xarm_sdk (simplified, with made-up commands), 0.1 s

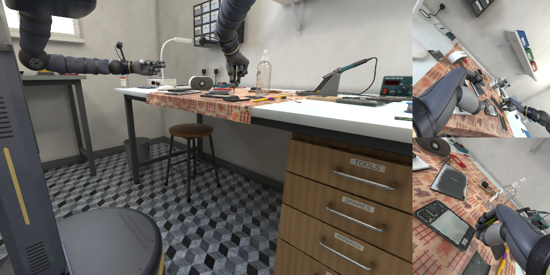R 604 -137 819, 14 6 -99, 95 29 15, 4, tips 14 37 124, 24 57 126, 6 55 125, -10 43 56, -22 42 51. L 471 230 905, 29 -96 0, -96 -29 0, 35, tips 15 -22 124, 24 -72 125, 6 -72 125, -10 -40 66, -22 -39 59. Base. Camera -69 -724 856, 63 72 -29, 75 -66 0
right.set_servo_cartesian([604.4, -136.7, 819.1, 171.4, -1.0, 107.0])
right.set_gripper_position(32)
right.move_thumb(14.0, 37.5, 123.9)
right.move_index(24.3, 57.2, 126.0)
right.move_middle(6.1, 54.9, 125.3)
right.move_ring(-10.4, 43.3, 55.9)
right.move_little(-21.6, 41.5, 51.2)
left.set_servo_cartesian([471.1, 230.0, 904.8, -81.8, -89.9, -171.4])
left.set_gripper_position(309)
left.move_thumb(15.4, -22.1, 124.1)
left.move_index(23.6, -72.0, 125.2)
left.move_middle(6.0, -71.9, 125.3)
left.move_ring(-9.8, -39.9, 65.7)
left.move_little(-21.6, -38.5, 59.3)
base.move(0.0, 0.0, 0.0)

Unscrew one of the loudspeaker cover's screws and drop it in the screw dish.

right.set_servo_cartesian([604.7, -136.7, 818.9, 171.4, -0.9, 107.0])
right.set_gripper_position(0)
right.move_thumb(16.0, 42.5, 122.9)
right.move_index(22.3, 50.4, 124.1)
right.move_middle(6.1, 55.1, 124.0)
right.move_ring(-10.6, 42.5, 56.6)
right.move_little(-21.5, 41.5, 52.2)
left.set_servo_cartesian([471.2, 230.1, 904.4, -83.6, -89.9, -169.6])
left.set_gripper_position(306)
left.move_thumb(15.6, -22.1, 124.4)
left.move_index(23.6, -71.5, 125.2)
left.move_middle(6.0, -72.0, 125.3)
left.move_little(-21.4, -39.0, 58.7)
base.move(0.1, 0.0, 0.0)
